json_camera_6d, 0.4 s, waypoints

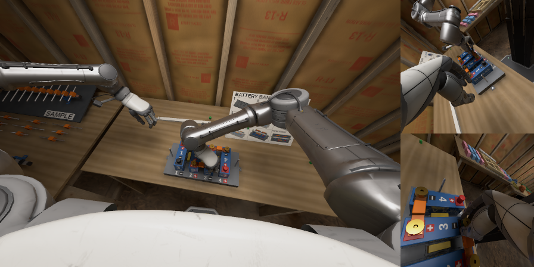R 49 157 665, 0 57 82, 73 56 -39, 20, tips 15 30 134, 26 64 136, 6 68 136, -11 43 71. L -255 -48 639, 1 57 82, -96 -23 17, 28, tips 15 -28 134, 26 -72 135, 7 -73 135, -11 -44 71. Base. Head 5 55. Camera 761, 0 -57 -82
{"right": {"position": [0.049, 0.157, 0.665], "rotation": [0.685, -0.601, 0.412, 0.729, 0.565, -0.387], "gripper": 0.020, "thumb": [0.015, 0.030, 0.134], "index": [0.026, 0.064, 0.136], "middle": [0.006, 0.068, 0.136], "ring": [-0.011, 0.043, 0.071]}, "left": {"position": [-0.255, -0.048, 0.639], "rotation": [-0.288, 0.789, -0.543, -0.958, -0.234, 0.167], "gripper": 0.028, "thumb": [0.015, -0.028, 0.134], "index": [0.026, -0.072, 0.135], "middle": [0.007, -0.073, 0.135], "ring": [-0.011, -0.044, 0.071]}, "base": [0.000, 0.000, 0.000], "head": [0.093, 0.961]}

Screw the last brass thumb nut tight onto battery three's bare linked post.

{"right": {"position": [0.047, 0.160, 0.663], "rotation": [0.970, -0.197, 0.139, 0.241, 0.801, -0.548], "gripper": 0.001, "thumb": [0.019, 0.066, 0.119], "index": [0.022, 0.047, 0.128], "middle": [0.005, 0.049, 0.127], "ring": [-0.011, 0.043, 0.067]}, "left": {"position": [-0.256, -0.047, 0.639], "rotation": [-0.288, 0.789, -0.543, -0.958, -0.234, 0.167], "gripper": 0.028, "thumb": [0.015, -0.028, 0.134], "index": [0.026, -0.072, 0.135], "middle": [0.006, -0.073, 0.135], "ring": [-0.011, -0.044, 0.070]}, "base": [0.000, 0.000, 0.000], "head": [0.095, 0.961]}
